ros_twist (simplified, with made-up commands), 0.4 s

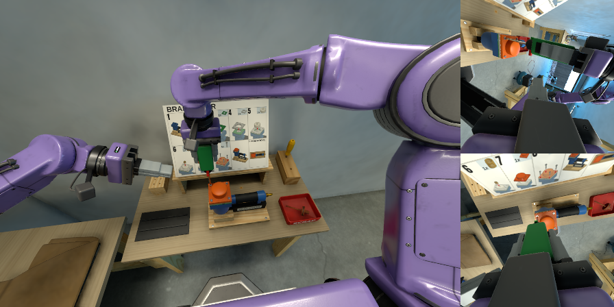R 450 20 1127, 1 0 -100, 0 -100 0, 46. L 391 120 1150, 0 -91 -42, 0 -42 91, 0. Base. Camera 127 -11 1470, 69 -9 -72, -14 -99 0

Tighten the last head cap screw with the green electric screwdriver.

right_twist: {linear: {x: -0.002, y: 0.000, z: -0.002}, angular: {x: 0.00, y: 0.00, z: 0.00}}
right_gripper: {position: 0.036}
left_twist: {linear: {x: 0.000, y: 0.000, z: 0.000}, angular: {x: 0.00, y: 0.00, z: 0.00}}
left_gripper: {position: 0.000}
cmd_vel: {linear: {x: 0.000, y: 0.000}, angular: {z: 0.000}}
